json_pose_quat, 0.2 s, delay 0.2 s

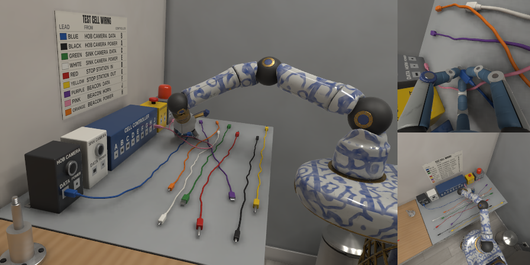R 653 -230 15, 4 -75 -66, -3 66 -75, 15, tips 0 -16 145, 14 5 145, -14 5 145. Base. Camera 317 963 433, 23 -92 -32, -96 -26 7
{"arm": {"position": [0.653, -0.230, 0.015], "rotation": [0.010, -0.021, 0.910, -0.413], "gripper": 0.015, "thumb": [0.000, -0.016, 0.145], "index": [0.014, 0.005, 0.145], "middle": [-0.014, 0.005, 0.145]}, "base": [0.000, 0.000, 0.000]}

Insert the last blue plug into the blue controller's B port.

{"arm": {"position": [0.654, -0.230, 0.012], "rotation": [0.009, -0.022, 0.910, -0.413], "gripper": 0.000, "thumb": [0.000, -0.007, 0.142], "index": [0.000, 0.001, 0.138], "middle": [-0.001, 0.001, 0.139]}}
